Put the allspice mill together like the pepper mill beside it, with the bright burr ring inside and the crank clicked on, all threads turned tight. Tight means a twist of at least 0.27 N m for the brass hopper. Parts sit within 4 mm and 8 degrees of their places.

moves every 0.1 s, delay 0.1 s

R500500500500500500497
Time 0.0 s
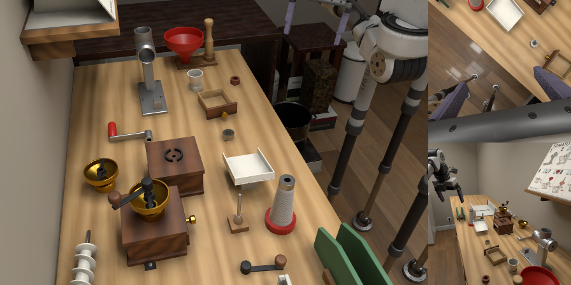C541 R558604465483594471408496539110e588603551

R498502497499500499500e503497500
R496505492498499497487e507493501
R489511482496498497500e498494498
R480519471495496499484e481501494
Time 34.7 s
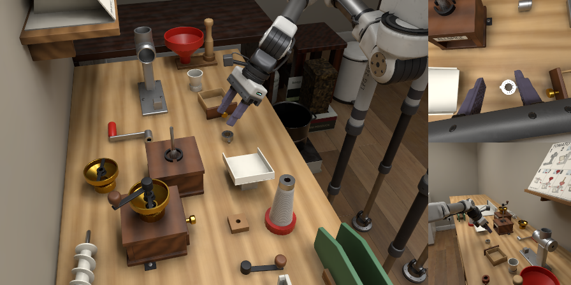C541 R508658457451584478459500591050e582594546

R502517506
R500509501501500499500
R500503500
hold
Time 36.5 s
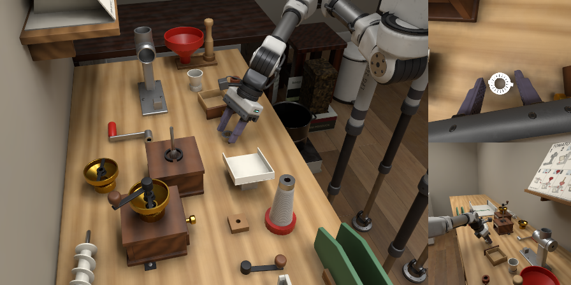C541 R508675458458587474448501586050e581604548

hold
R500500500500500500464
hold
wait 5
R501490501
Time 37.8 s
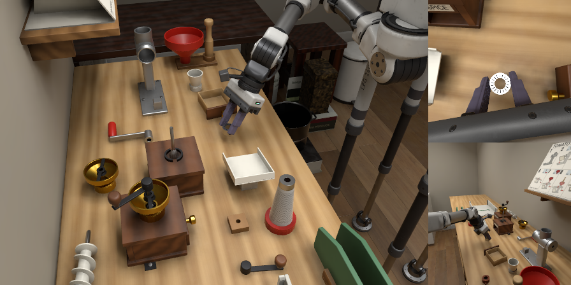C541 R509667458458587474448501586032e583599548

R476462473
R471462468
R470463466e462491475
R470465464e460500474
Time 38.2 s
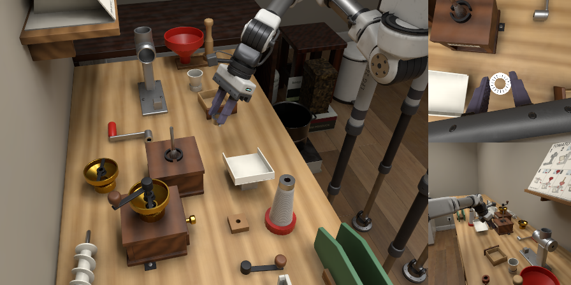C541 R500651448459587474448501586032e572591540

R469468463
R467471463
R467473462e465498465
R470477465e466508466
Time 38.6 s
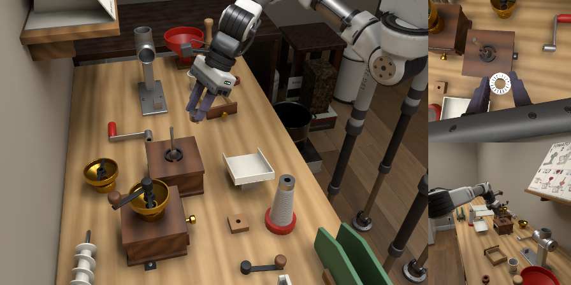C541 R486637432459588474448501586032e555588527

R474482470
R482490481
R491498490
R497501497
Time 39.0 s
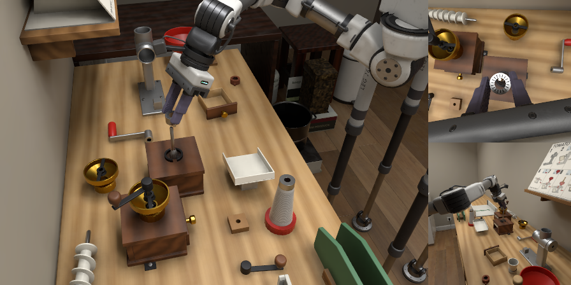C541 R476630419459588474448501585032e543589513

R499501499
hold
hold
R500508500
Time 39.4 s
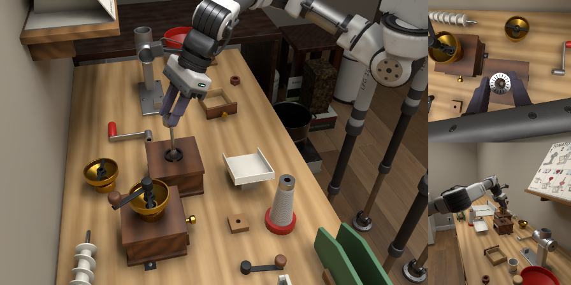C541 R475630419459587474448501586032e543590513

R500516500
R500523500500499500500
R501528500
R500532500
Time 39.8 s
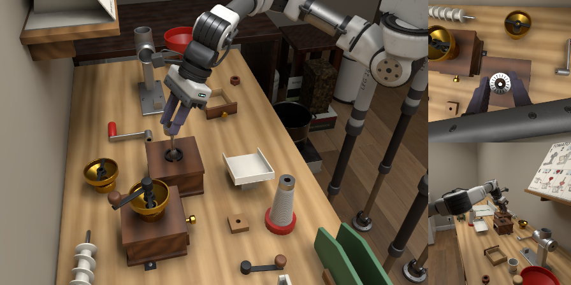C541 R475638419459587474448501585032e542592513

R500534500
R500527500
R501519500
R501509500
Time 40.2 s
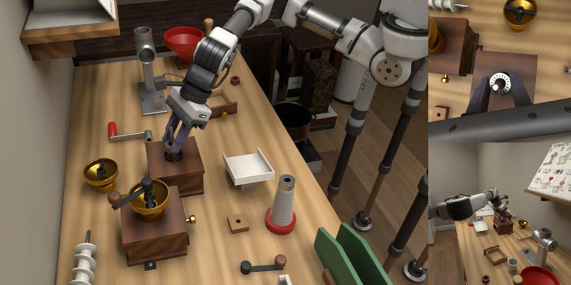C541 R475651418459587474448501585032e541598514

hold
R500500501
hold
hold
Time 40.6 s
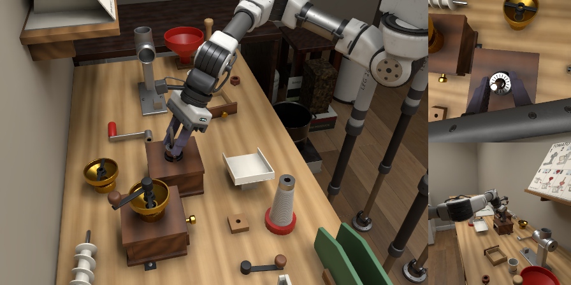C541 R475652418459587474447501585032e541599515

hold
R500502500
R500505500
R500506500
R500505500
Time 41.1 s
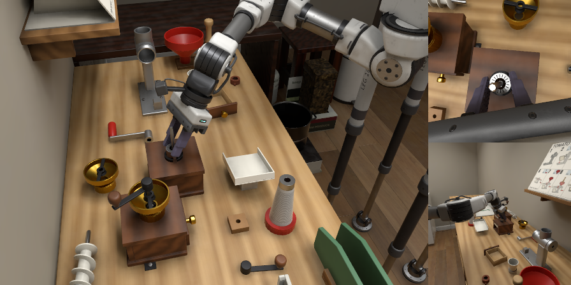C541 R475654419459587474448501585032e541600515

hold
hold
hold
R500501500
R500503500500500500516
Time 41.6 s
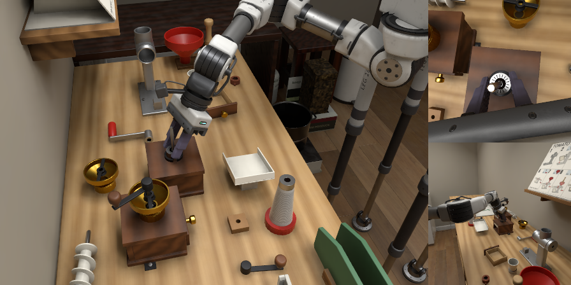C541 R475655419459587474448501585032e540600515

R500503500
hold
hold
hold
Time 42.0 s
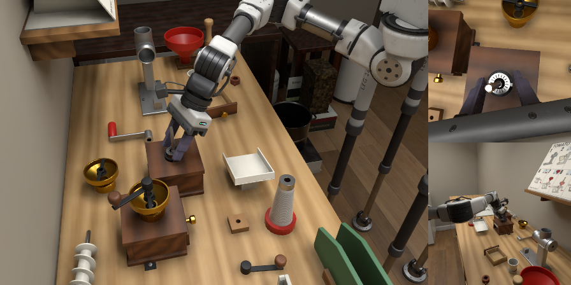C541 R475655419459587474448501585049e540601515

hold
R500498500
R500488500
R499476499
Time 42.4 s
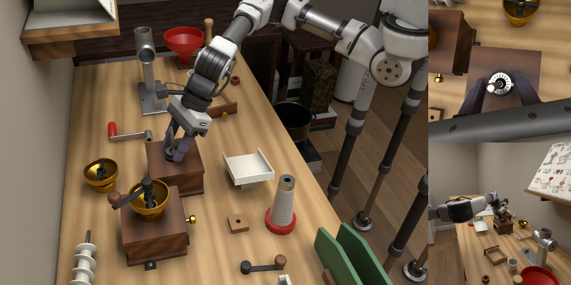C541 R475655418459587474447501585048e540601515

R498467498
R493466495499500501520
R477477484498500503500
R461491474498499504537
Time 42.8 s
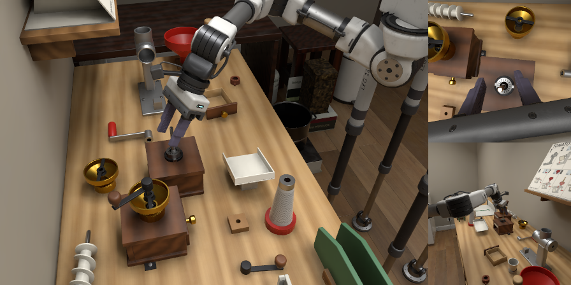C541 R472642417458586473448501585048e541595513

R452503475497499505500
R449509484497499506540
R449516500497499506530
R451523512497499506524
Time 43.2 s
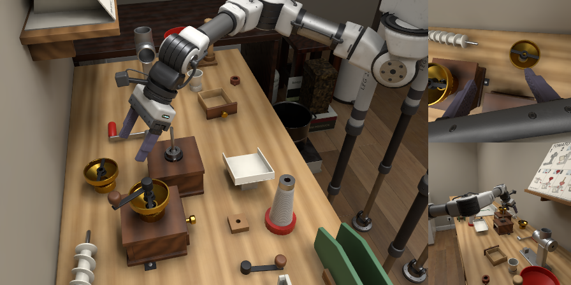C541 R452643408453582469446501584088e533599501

R456527517497499505500
R464528516497500504500
R477524510498500503500
R489519504
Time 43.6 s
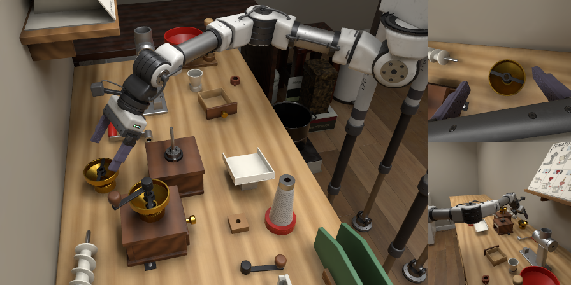C541 R435654414448578465445502584105e530610498

R497511501
R499504500
hold
hold
R498508499
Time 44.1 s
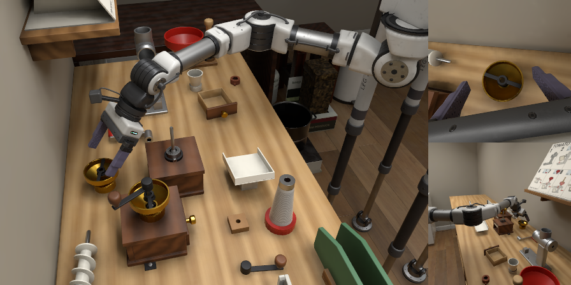C541 R433658414448577464445502584105e530613497

R496516499
R496520498
R496519498
R497516498
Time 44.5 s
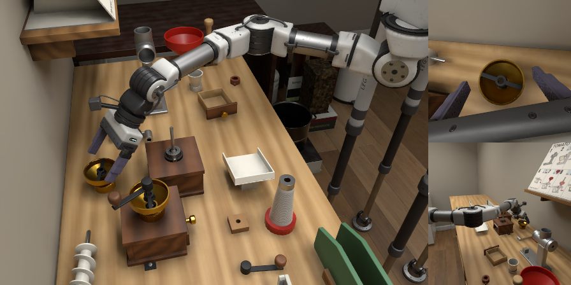C541 R432664413448577464445502584105e529616496

R498513498
R499507499
hold
hold
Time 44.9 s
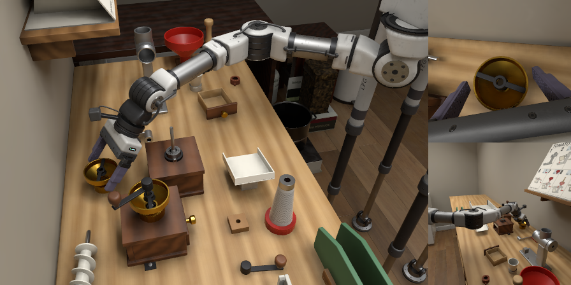C541 R431669412448577464445502584105e528619495

hold
R500500500500500500460
R500500500500500500460
R500500500500500500460
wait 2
R500500500500500500460
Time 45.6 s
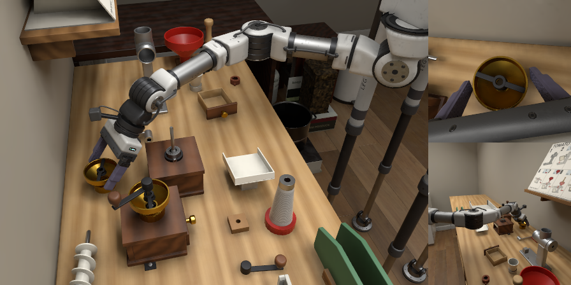C541 R431669413448577464445502584090e528619495

R500499500500500500490
R500499500500500500490
R500499500500500500490
hold
hold
R500500500
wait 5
R502489501
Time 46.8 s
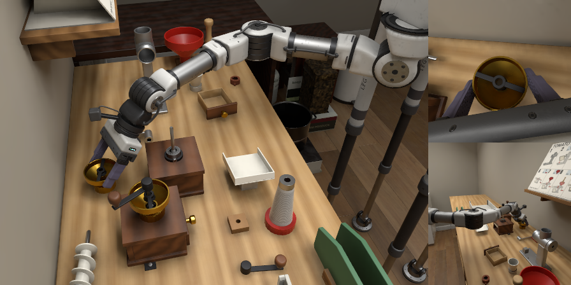C541 R431669413448577464445502584081e528619495

R504478502
R508468503
R513463504500501500500
R519457504500503500500
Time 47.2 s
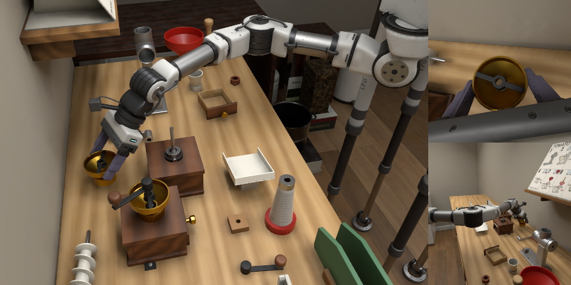C541 R433661413448577464445502584081e529615497

R525453503500504500500
R528451503500504500500
R529452503500504499500
R530454503500504499500
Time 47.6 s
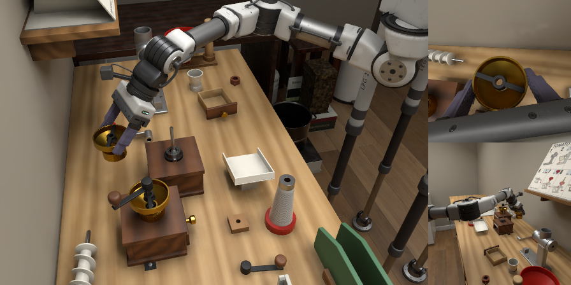C541 R442641415445577467450501586081e533602503

R532458503500505500500
R538469503500505500500
R544480504500504500500
R544491504500504500500e516490519
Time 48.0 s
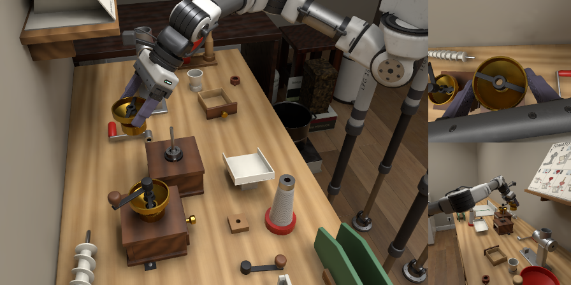C541 R457624417443577472456501590081e540590509

R540499504500503499500e509505517
R528504502500502499500e504510512
R515506502
R506504500
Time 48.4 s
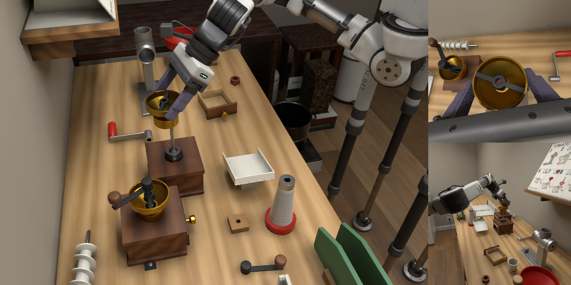C541 R473622419442577474460501592081e545589515

hold
R500500500
hold
R500502500
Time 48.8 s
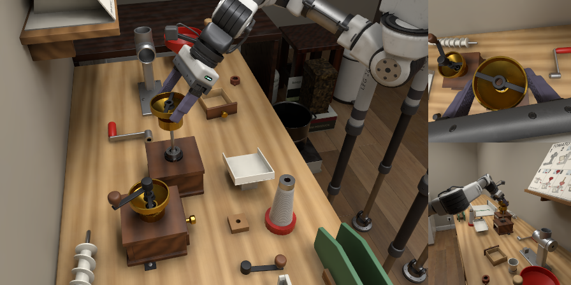C541 R475623419442577474460501592081e545590516

R500512500
R500523500
R500529500
R500530500
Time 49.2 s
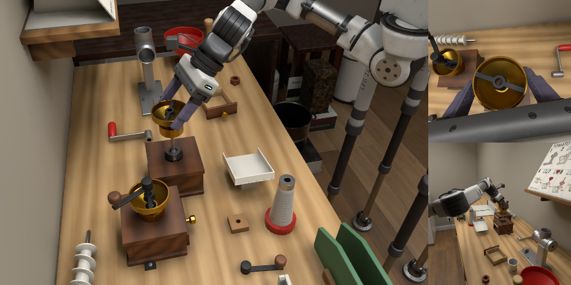C541 R475630419442577474460501592081e544592517

R500528501
R500524501
R500520500
R500517500
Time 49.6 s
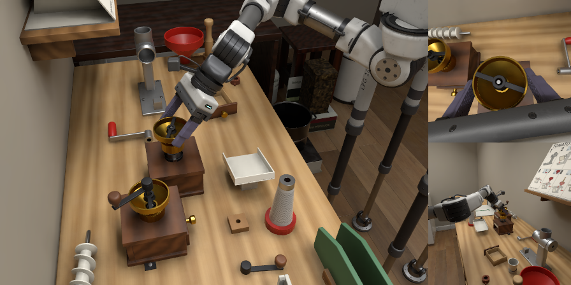C541 R475641419442577474461501592081e543598518

R500510500
hold
hold
hold
R500502500
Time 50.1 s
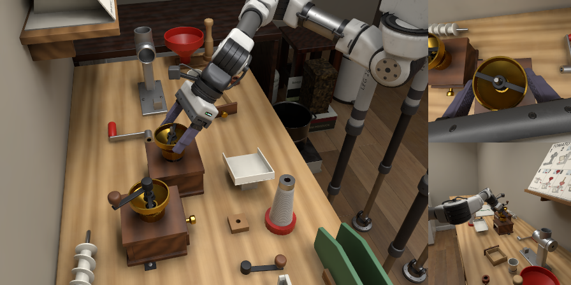C541 R475645419442577474460501592081e543600518

R501504500
R501505500
R500504500
R500503500
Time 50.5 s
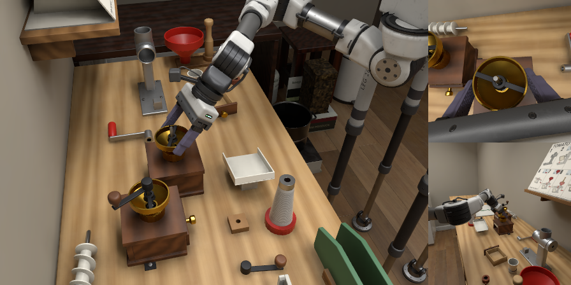C541 R475647419442577474461501592081e543601518

hold
hold
R500501500500501500517
hold
R500501500500500500500
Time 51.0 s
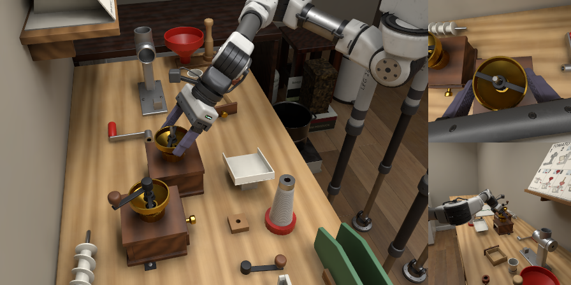C541 R475647419442577475461501592081e543601518

hold
hold
hold
R500500500501500498500
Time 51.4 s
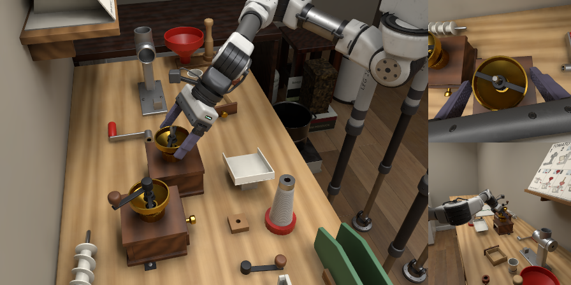C541 R475647419442577475461501592098e543601518

R500500500503500493500
R500500500505500487500
R501501500508500482500
R502501501509500478500
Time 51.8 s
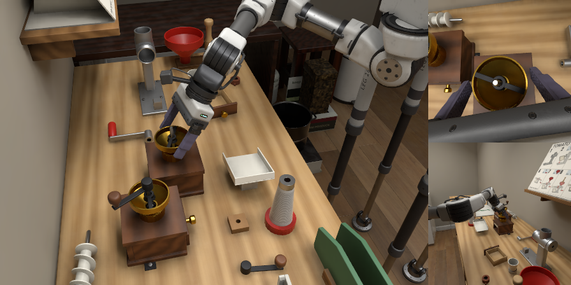C541 R475648419453586479461501592098e541599515

R502500500510500475500
R502498500510500476500
R503498500509500479500
R503499501507500483500
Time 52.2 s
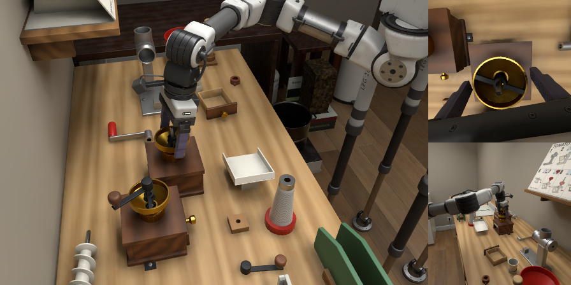C541 R476647419486599493461501592098e534596501

R501499501505500489500
R500500500503500494500
R500500500
hold
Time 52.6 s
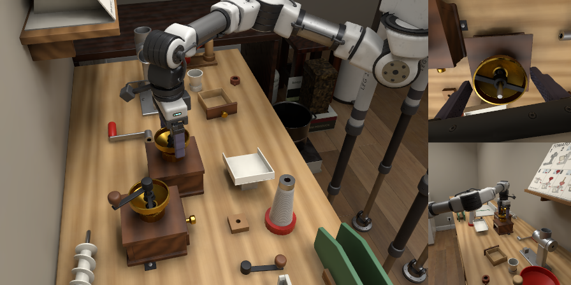C541 R476647419502600500461501592098e530596492

hold
R500500500500476500500
R500500500500452500500
R500501500500443500500
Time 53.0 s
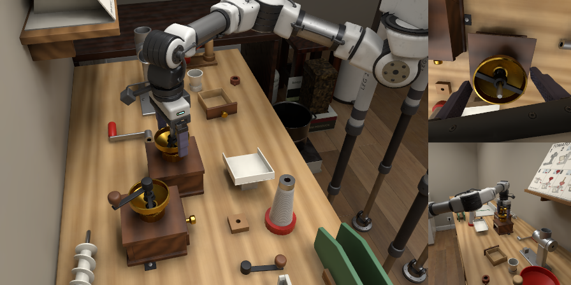C541 R476647419502600500440501580098e530597491

R500500500500442500500
R500500500500442500500
R500500500500442500500
R500500500500441500500
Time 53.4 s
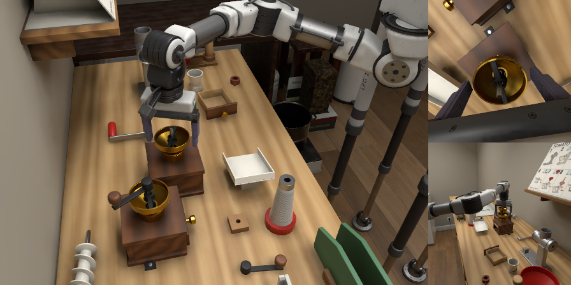C541 R476647419502600500400502506098e530600492

R500500500500441500500
R500500500500442500500
R500500500500442500500
R500501500500442500500
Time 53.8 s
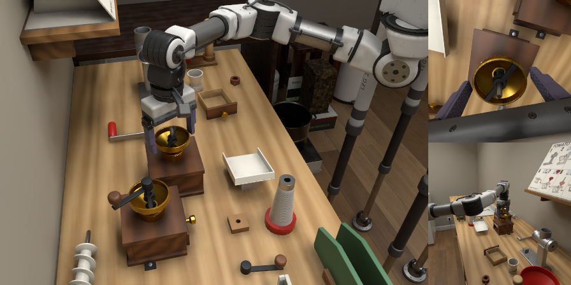C541 R476647419502600500432501427098e529602492

R500500500501442500500
R500500500501442500500
R500500500500446500460
R500500500500466499460
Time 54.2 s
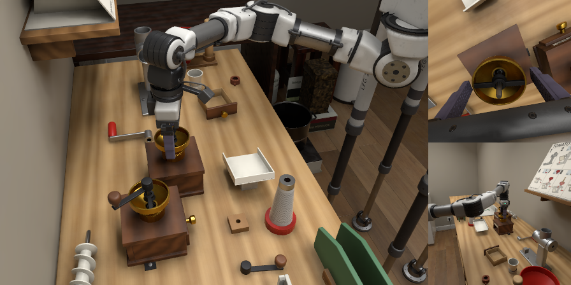C541 R476647419501600500511500401098e529604491

R500500500500488500460
R500500500500498500500
R500500500500500500460
R501500499500500500490
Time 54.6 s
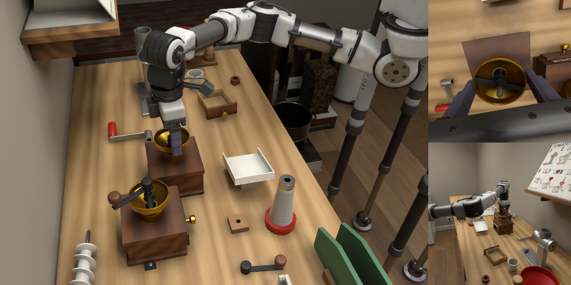C541 R476647420502600500531500405082e528604491

R501500499500500500490
R501500499500500500490
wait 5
R501500499500525500500
R501500499500550500500
R501500499500559500500
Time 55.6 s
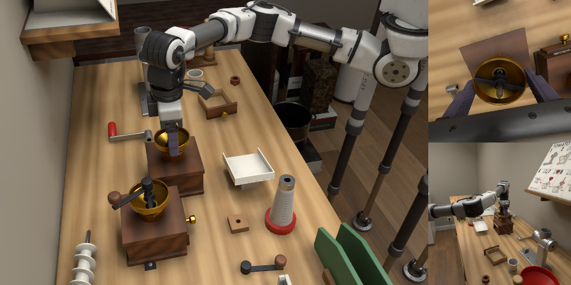C541 R476647420502600500507500400081e529604491

R501500499500559500500
R501500499500560500500e500499500
R501500499500560501500
R501500499500560501500
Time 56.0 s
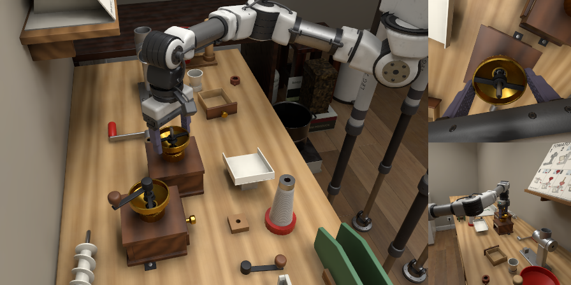C541 R476647420502600500428502431081e529603491

R501500499500560501500
R500500499500560501500
R500500499500560501500
R500500500500560501500
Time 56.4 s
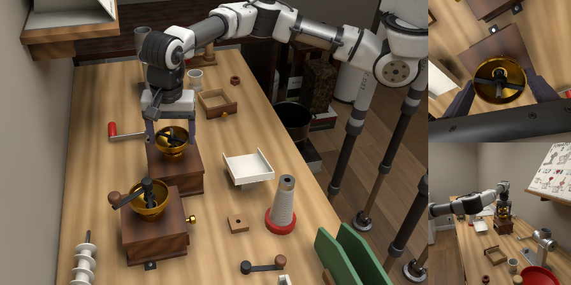C541 R476647420502600500401502512081e529601491

R500500500500560501500
R501500500500560501500
R501499499501559501500
R500499499501559501500
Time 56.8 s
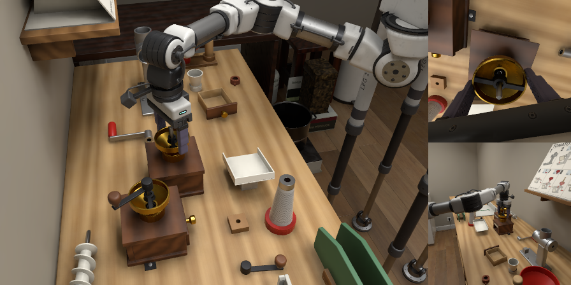C541 R476647420502600499448502585081e530598491

R500499500501559500500
R500499500501559500500
R500499500501559500500
R500499500501560500500
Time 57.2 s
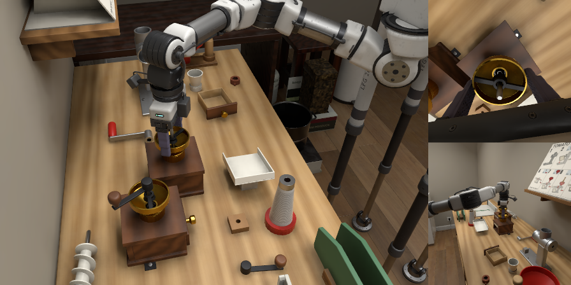C541 R476648420502600499533500595081e531594491

R500499500501560500500
R500499500501559500500
R500499500501559500500
R500499500500559500500
